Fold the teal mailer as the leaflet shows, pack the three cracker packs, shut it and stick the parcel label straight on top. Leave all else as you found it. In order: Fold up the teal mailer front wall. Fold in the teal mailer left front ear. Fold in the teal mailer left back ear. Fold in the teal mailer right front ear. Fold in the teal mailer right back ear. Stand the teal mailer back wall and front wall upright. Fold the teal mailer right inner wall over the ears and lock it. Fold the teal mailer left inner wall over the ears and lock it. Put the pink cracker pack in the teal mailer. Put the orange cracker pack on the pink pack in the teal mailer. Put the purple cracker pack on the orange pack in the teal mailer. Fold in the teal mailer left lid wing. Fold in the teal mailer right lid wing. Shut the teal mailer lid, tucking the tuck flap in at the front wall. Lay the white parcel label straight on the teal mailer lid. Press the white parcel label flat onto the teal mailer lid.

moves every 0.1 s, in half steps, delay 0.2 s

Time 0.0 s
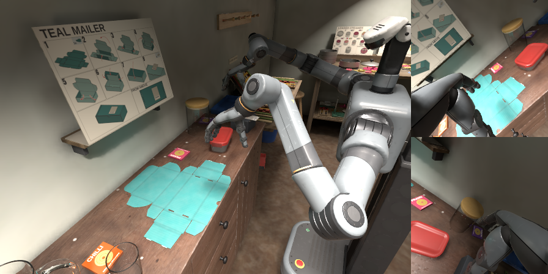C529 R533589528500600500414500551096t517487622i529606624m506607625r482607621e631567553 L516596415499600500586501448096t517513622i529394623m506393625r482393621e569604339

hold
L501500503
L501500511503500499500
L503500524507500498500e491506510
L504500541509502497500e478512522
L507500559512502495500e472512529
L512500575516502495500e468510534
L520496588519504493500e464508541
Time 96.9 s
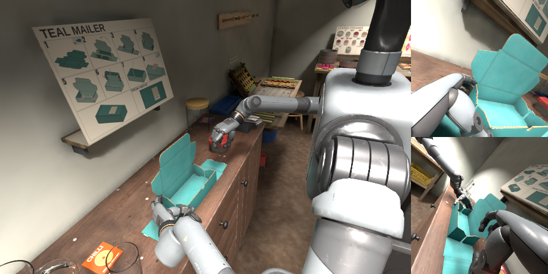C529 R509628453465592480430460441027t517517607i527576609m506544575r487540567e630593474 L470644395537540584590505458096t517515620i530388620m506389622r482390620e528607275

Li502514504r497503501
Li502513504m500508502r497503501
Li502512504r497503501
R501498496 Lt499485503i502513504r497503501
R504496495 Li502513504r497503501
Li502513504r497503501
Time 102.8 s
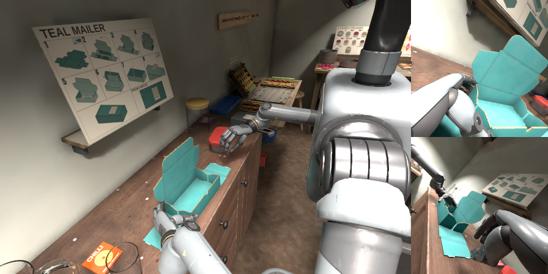C529 R520636463445578471431438463020t517527624i525563625m506563625r486563621e643602455 L473644388538538584590505457096t517514620i530389620m506389623r482389618e533605270

R501516503497502501500t500505500r500497500 L499498497510500495500t500485503i505515504r493501500
R500526500497502501500t500505499i500496499 L499498497508500494500i505514504r493501500
R496532499499502504500t501509497i500494498m500497499 L499498497508500496500i505514504r493502501
R494534498499502504500t500501500i500501500m500499500 L499498497509500497500t501483503i505514504r493501500
R495534496499502502500i500502501 L499496497509500497500i505514505r493502501
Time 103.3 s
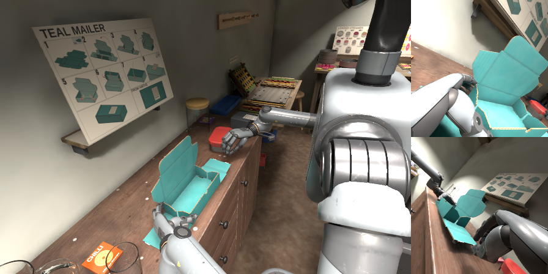C529 R520640463442576470432435466006t517535623i524557625m506559624r486558621e643605452 L473644387540529587591503458096t516515620i530389620m506389623r482389617e536609273

R497530497499502502500 Li505515505r493502501
R499522497i500501500e495506496 Li505515505m500511502r493502501
Re497500501 Lt502483503i505515504r493503501
R500502500 Lt502484503i505515504r493503501
Li505514504m499510502r493503501
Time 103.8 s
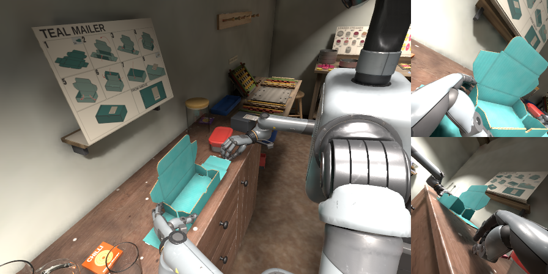C529 R519648463440574471433433467005t517536623i524558625m506558624r486558621e640609449 L472643386540525588591504458096t516514620i530389620m506389623r482389618e538611275

Lt501483503i505514504r492502501
Li505515505r492502501
Li505515505m499511502r492503501
R499500502 L503500499501500498500i505515505r492504501
L503498499i505515504r492504501
L503498499t500484503i505515504m499510502r492503501
R502498501 Li505514504r492502501
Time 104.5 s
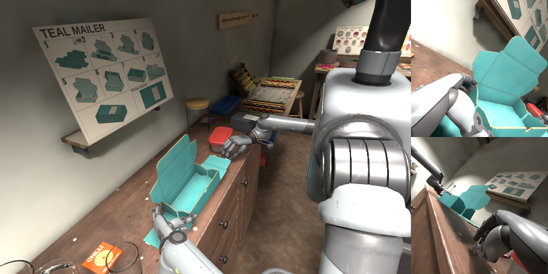C529 R519648463440575471433433467006t517535623i524558625m506558624r486558621e640609449 L472643386540524588591504458096t517514621i530388620m506389623r482390618e539611275

Li506514504r492502501
R500500500 Li506514504r492503501
R496502492 Li506514504r492504501
R489502482 Li506514504r492504501
R484498472499500502500 Li506514505r492504501
